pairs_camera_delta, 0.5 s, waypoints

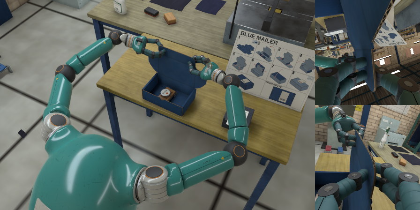R 158 -197 1386, -64 -44 63, 68 -71 18, 0, tips 0 -6 145, 12 10 146, -12 8 146. L 25 -262 1437, 96 27 0, 26 -90 35, 0, tips 0 8 145, 12 -8 146, -12 -6 146. Base. Camera 1976, -1 -64 -77

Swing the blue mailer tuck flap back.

R: position x=-9 y=+27 z=+4 rotation rx=+38.7 ry=+18.5 rz=-27.3 thumb thumb_x=+0 thumb_y=+20 thumb_z=-12 index index_x=+0 index_y=-18 index_z=-9 middle middle_x=+0 middle_y=-17 middle_z=-8 | L: position x=-10 y=+26 z=+6 rotation rx=+47.0 ry=+19.8 rz=-5.9 thumb thumb_x=+0 thumb_y=-21 thumb_z=-12 index index_x=+0 index_y=+19 index_z=-10 middle middle_x=+0 middle_y=+15 middle_z=-7 | base forward=+0 left=+0 turn_left=+0.0
